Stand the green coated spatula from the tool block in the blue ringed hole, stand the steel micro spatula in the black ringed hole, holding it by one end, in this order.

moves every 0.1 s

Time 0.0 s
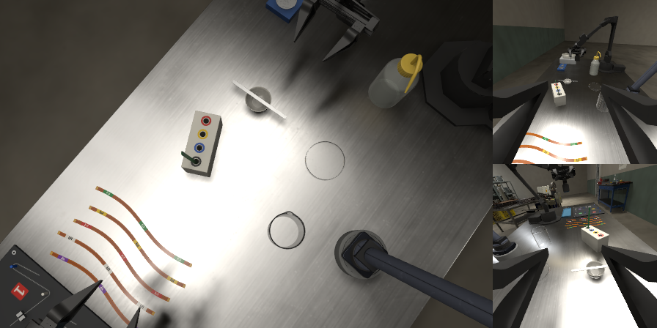C579 R528679338440526424421499562066 L454651231553519583584498446066

R498493500500500502500 L500496501501500501500
R490495498501502501500
R478496494503505499500
R462502487506509496500
R449508480508512494500 L500496500
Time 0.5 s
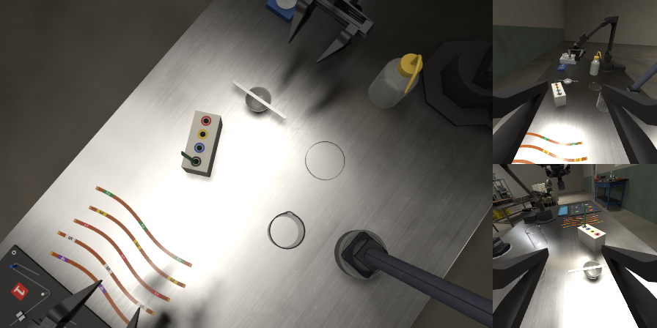C579 R523680337438530428424500565066 L454651231553519583584498446066

R441513475509516492500
R438513471509519492500
R438511467509521493500
R439507463509523494500
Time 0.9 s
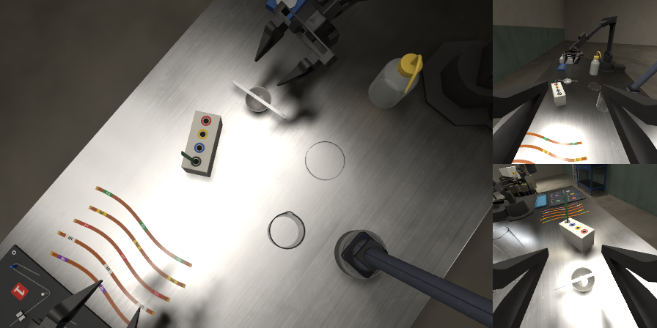C579 R506686329430544444438501578066 L454651231553520583584498446066

R443503458508525496500
R448500452507528497500
R456495445505529500500
R467491439504530502500
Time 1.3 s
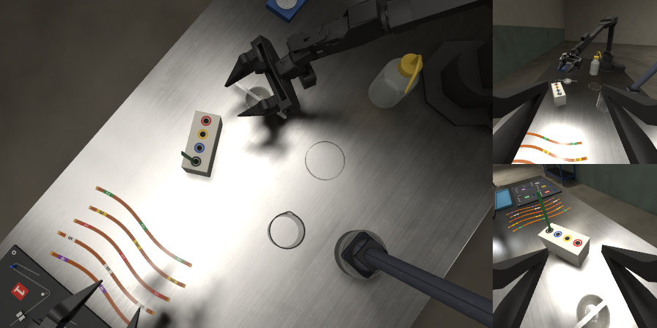C579 R490690316421553469462497593066 L454651231553520583584498446066

R480488436502530504500
R491486436501530506500
R495487442501527507500
R492490452500522507500
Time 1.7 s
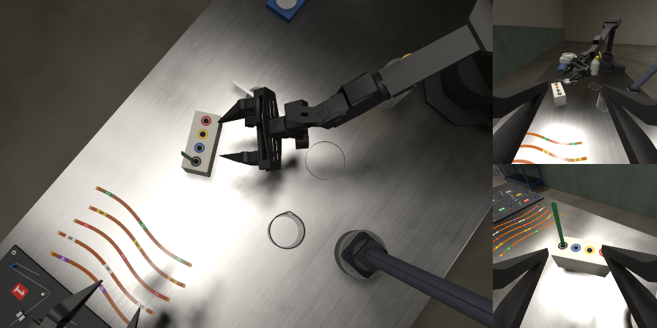C579 R486690296414552498494494600066 L454651231553520583584498446066

R486494469499516506500
R480496487499511505500
R480495499
R484492502
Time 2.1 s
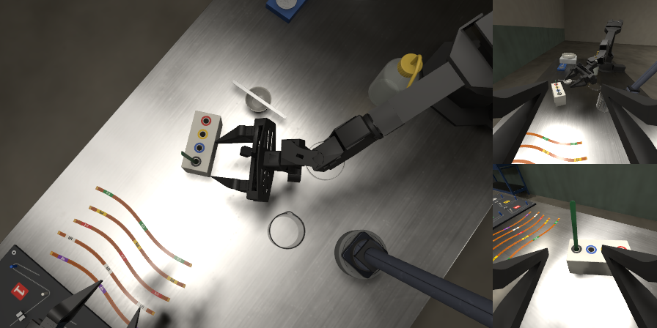C579 R483693289413549510507493599066 L454651231553520583584498446066

hold
hold
R494487503
hold
hold
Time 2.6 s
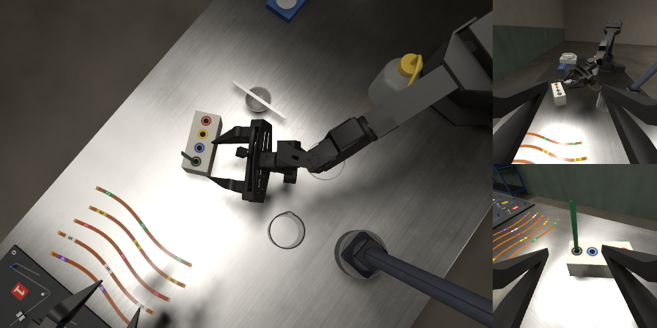C579 R481693289413549511508493599066 L454651231553520583584498446066

R486493504499497503460
R477498506499494503460
R468504509499493503460
R463506511499494503500
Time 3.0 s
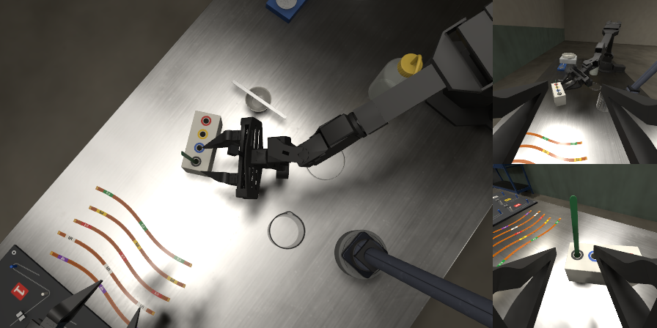C579 R476697290413549505502493600042 L454651231553520583584498446066

R465504508
R470501504
R478495501
R486491500499499502476
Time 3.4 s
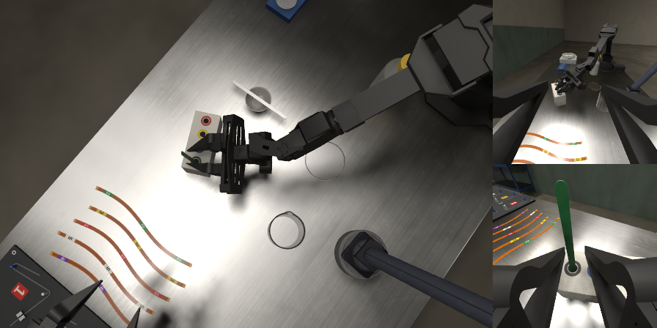C579 R469701291413549503500493600020 L454651231553520583584498446066

hold
hold
hold
hold
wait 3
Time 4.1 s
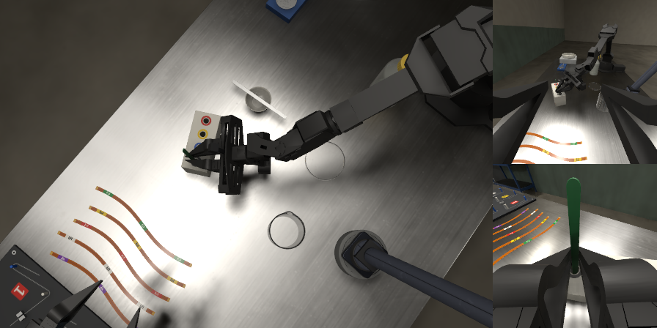C579 R468701291413549502499493600006 L454651231553520583584498446066

R499471500499500509500
R504455497499500515500
R507443496500500516500
R506430495501499515500
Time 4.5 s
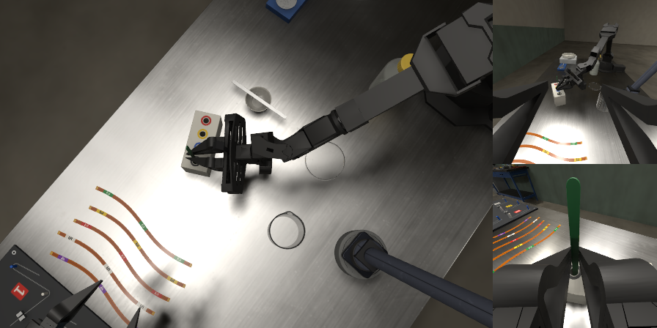C579 R469696291409542503501493600006 L454651231553520583584498446066

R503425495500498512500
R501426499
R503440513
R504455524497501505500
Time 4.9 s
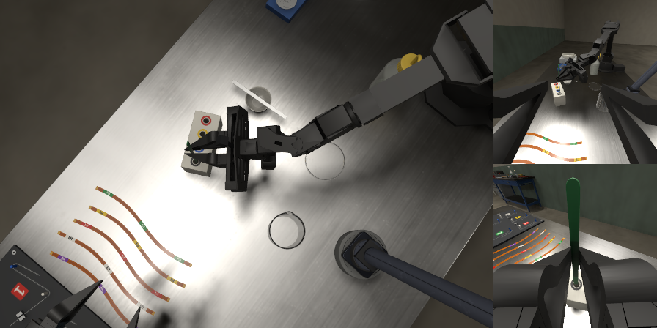C579 R471683291407537502499492600006 L454651231553520583584498446066

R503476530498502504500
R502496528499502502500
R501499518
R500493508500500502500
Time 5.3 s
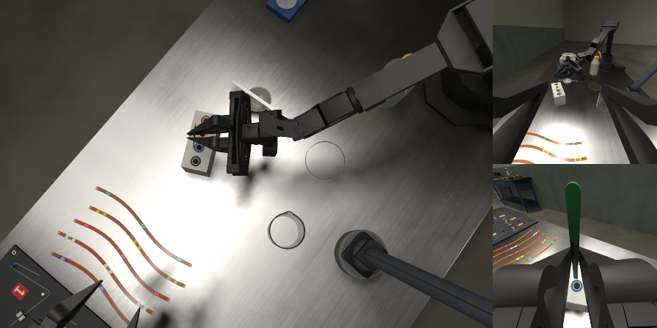C579 R471685298407537503500493600006 L454651231553520583584498446066

R500489503
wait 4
R498479503500500500500
R497472503500500497500
R496471502500500494500
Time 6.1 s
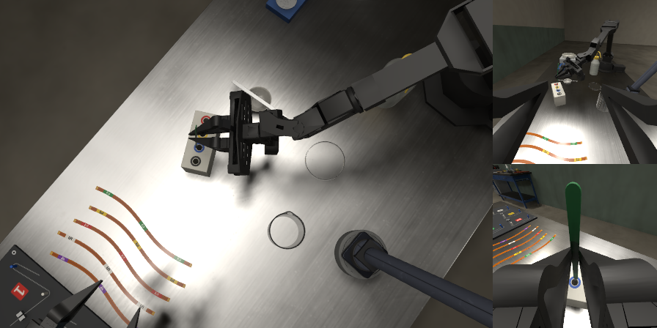C579 R472686299409541503499489599006 L454651231553520583584498446066

R495471501498500495500
R496476501497501497500
R496480501
R496481502497501502500
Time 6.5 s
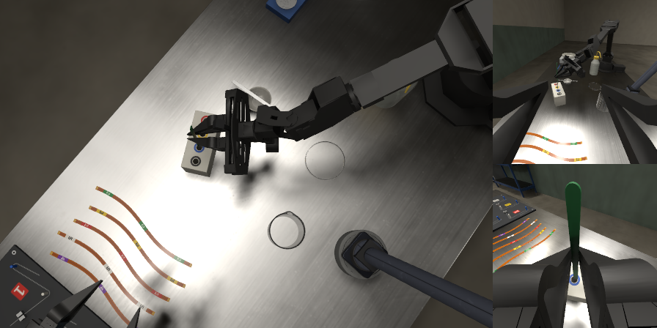C579 R472685298413549503497489599006 L454651231553520583584498446066

hold
hold
hold
hold
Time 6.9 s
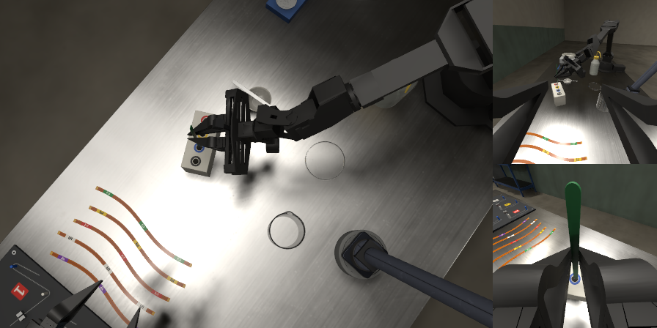C579 R472686298413550503498490599006 L454651231553520583584498446066

R495481501499501502500
R495484501499501500500
R496491501
R497500501
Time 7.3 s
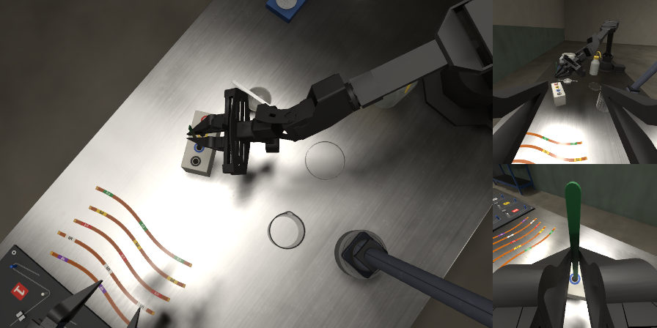C579 R472686298414552504498490599006 L454651231553520583584498446066

R497508502499500501500
R497514502
R498521503499500501500
R498524504
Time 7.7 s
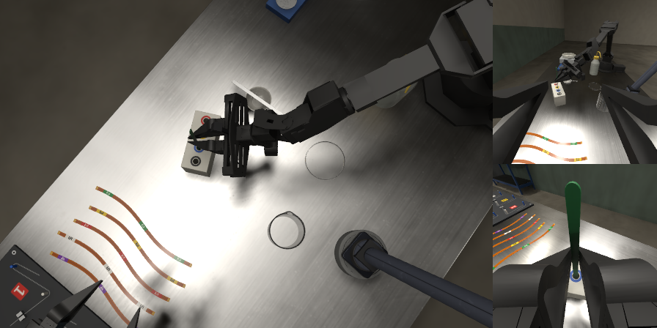C579 R471692298414552503498491600006 L454651231553520583584498446066

R498522504499500502500
R498518504499500502500
R498513504
R498509504499500502500
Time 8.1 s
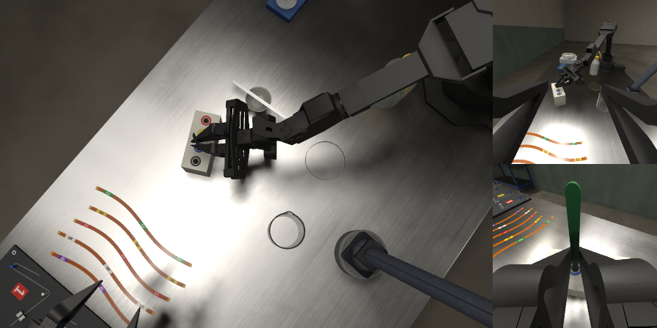C579 R471700298414551502499493600006 L454651231553520583584498446066

R498504504
hold
hold
R498497504
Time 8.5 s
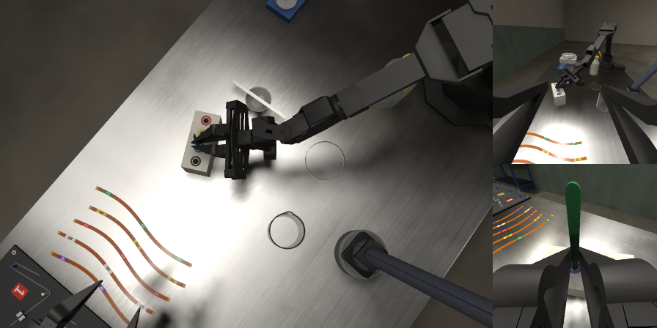C579 R471701298414551502498493600006 L454651231553520583584498446066

R498498505499500501520
hold
hold
R498494504500501501500
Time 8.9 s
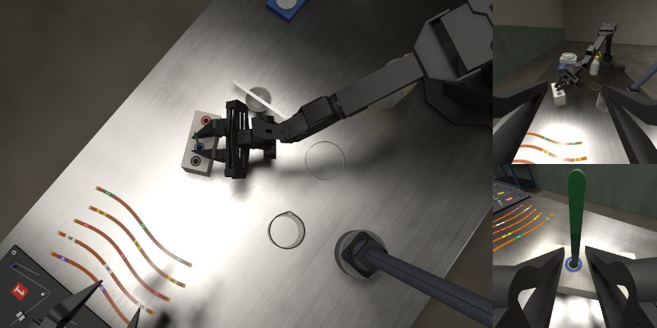C579 R471703299414551501497493600026 L454651231553520583584498446066

R498494503
hold
hold
hold
R508475499500500503500
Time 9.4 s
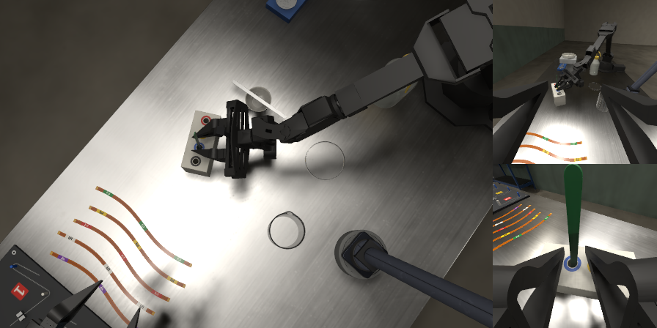C579 R471703299414551502498494600026 L454651231553520583584498446066

R520459495500498504500
R533442487503492507500
R539430475508483509500
R536438464515473510500
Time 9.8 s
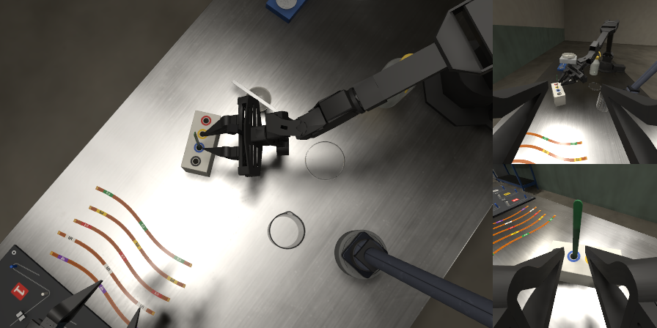C579 R479695297413550499493490599026 L454651231553520583584498446066

R530451457520465510500
R525465456524460510500
R524475458527459509500
R528484462529459508500
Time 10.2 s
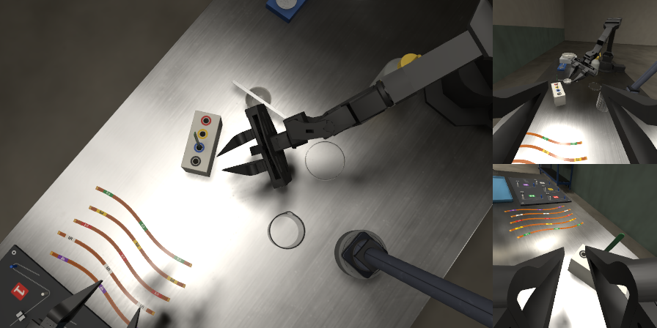C579 R487687285415547476458465584026 L454651231553520582584498446066

R531491465530459507500
R535497471531460505500
R538501478532461503500
R539506489534463502500
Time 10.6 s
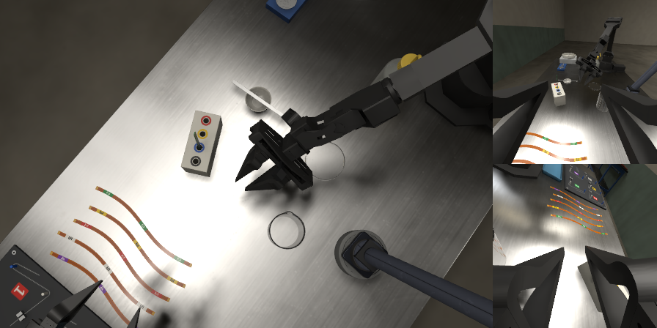C579 R497691276428556459431442543026 L454651231553520582584498446066

R539509498536465501514
R537511509538466501500
R536512518538468500500
R533510528540469500500
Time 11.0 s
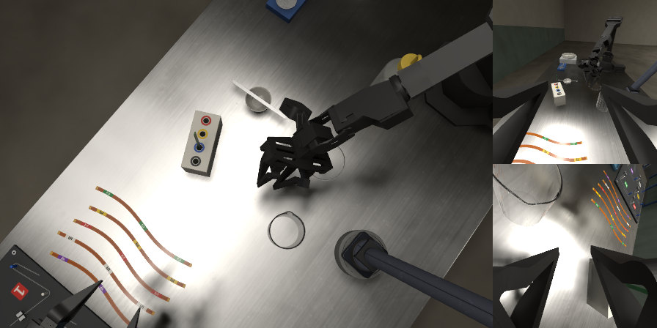C579 R509699278446574461422438490040 L454651231553520582584498446066

R530507537541471500500
R526503545543473500500
R522498551544475500500
R517491556544477500500
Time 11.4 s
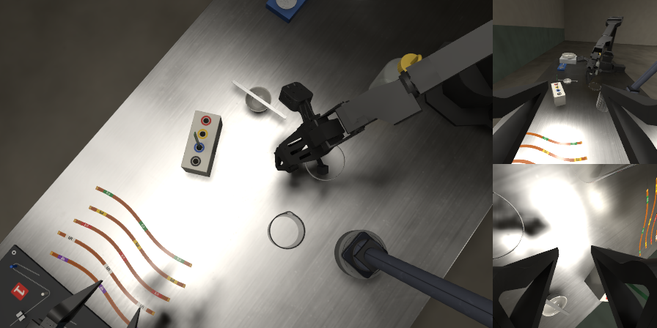C579 R518705291457589485430457442040 L454651231553520582584498446066

R513487559543480501500
R506488560540484501500
R500493556535488501500
R495498543526492501500
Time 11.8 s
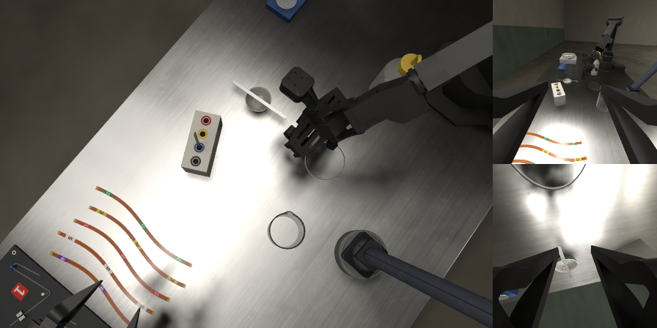C579 R522705309459590518443490418040 L454651231553520582584498446066

R492502531517495502500
R492504520509498501500
hold
R495499506
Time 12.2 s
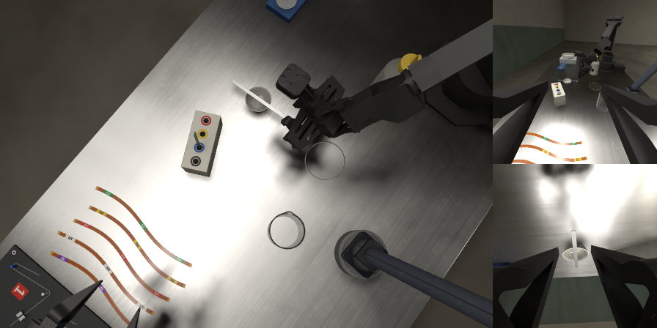C579 R520706317458586529447503415040 L454651231553520582584498446066

hold
hold
hold
hold
R494504504499500502500
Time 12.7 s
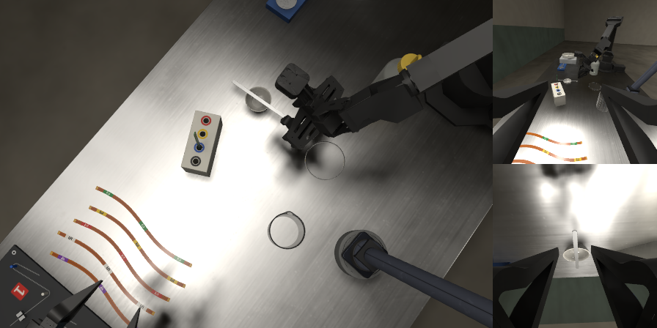C579 R520707317458586529447503415040 L454651231553520582584498446066

R491512506499500502484
R488521509498500501500
R487524511
R486520510498501502500
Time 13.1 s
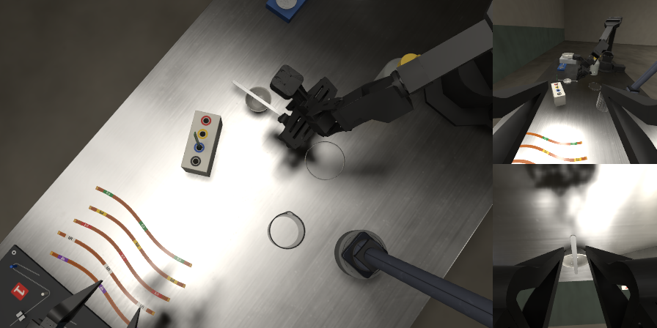C579 R517713318458586528448502415024 L454651231553520582584498446066

R485514507
R488507505
R490501503
hold
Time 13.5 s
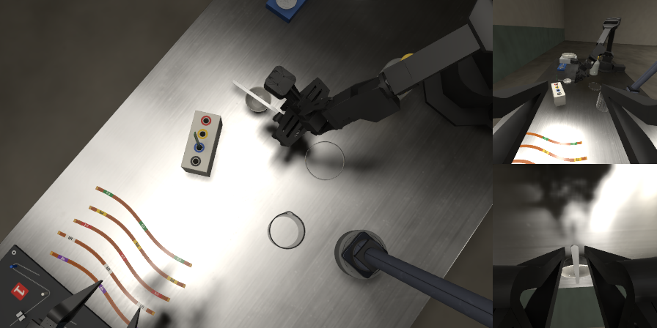C579 R515718320458587527448502415024 L454651231553520582584498446066

hold
R492493501499500503476
hold
hold
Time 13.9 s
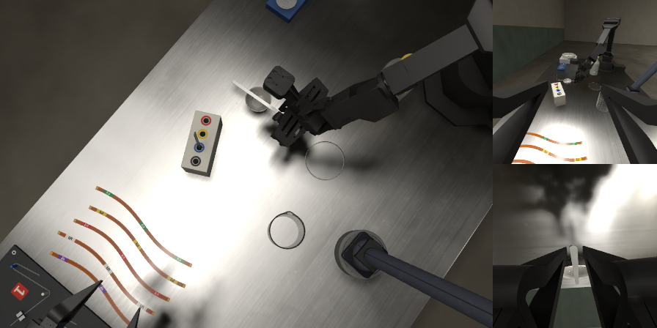C579 R515718320458586527448501415015 L454651231553520582584498446066

hold
R494493501
hold
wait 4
R493473501499500503500
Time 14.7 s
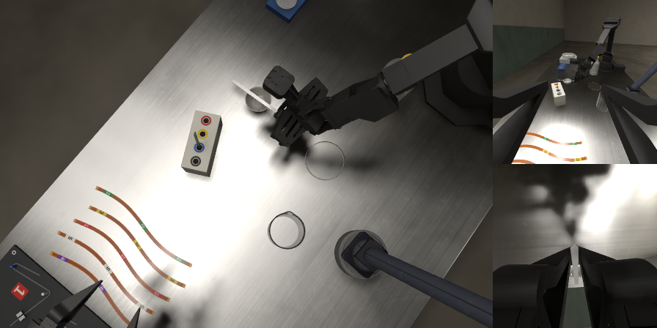C579 R515718320458586527448501415007 L454651231553520582584498446066

R493454500501497504500
R492440495506484503500
R491436490512470501500
R491446486519458498500
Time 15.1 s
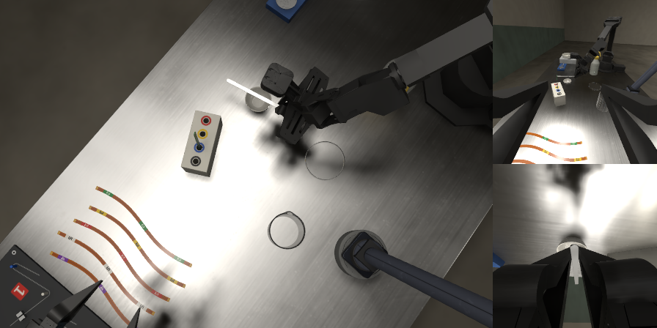C579 R514707320455585527466511407007 L454651231553520582584498446066

R491455484523452497500
R489461483524451498500
R486462484525451499500
R483462483526451499500
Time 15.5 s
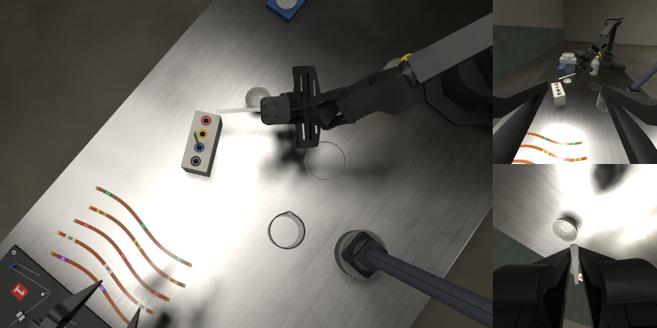C579 R513700317449583524521539410007 L454651231553520582584498446066

R480462481527452500500
R478465480528452500500
R477468479529452499500
R475468478531453500500
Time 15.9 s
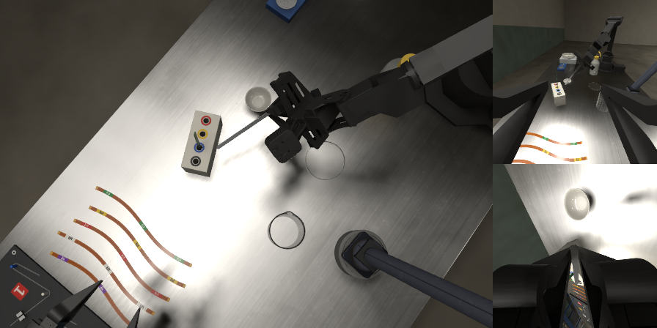C579 R508693312441578520563560451007 L454651231553520582584498446066

R474468477532454500500
R472467476533455501500
R470465476534455502500
R468463476534456504500
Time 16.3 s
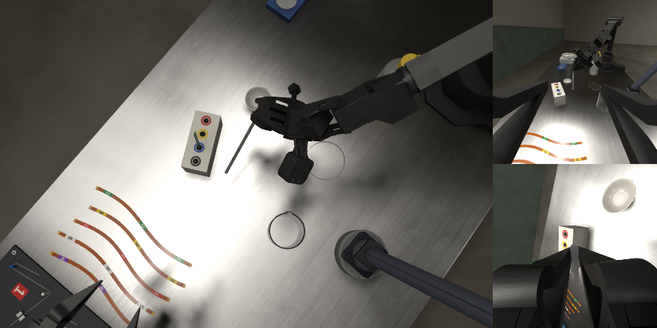C579 R500687306434573517575565513007 L454651231553520582584498446066

R465462476535457505500
R463459474536458506500
R460457473538459507500
R457455472539461508500
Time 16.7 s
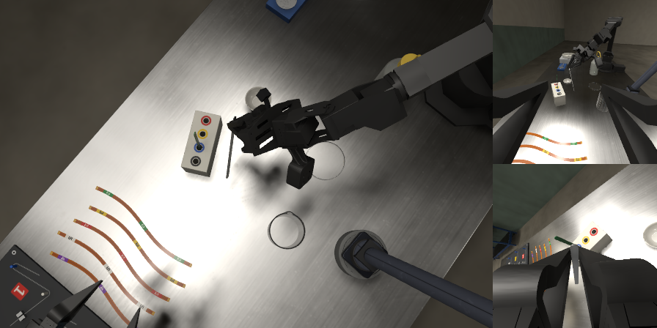C579 R489678300425565513554548569007 L454651231553520582584498446066

R455454471540462509500
R456454472539465510500
R459456473537468511500
R464464476533473511500
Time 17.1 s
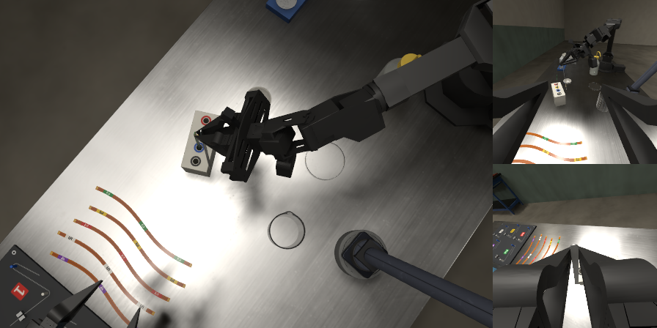C579 R476669293417555509518512598007 L454651231553520582584498446066

R471475479527479510500
R481491485517487507500
R491502490
R497502494503496503500
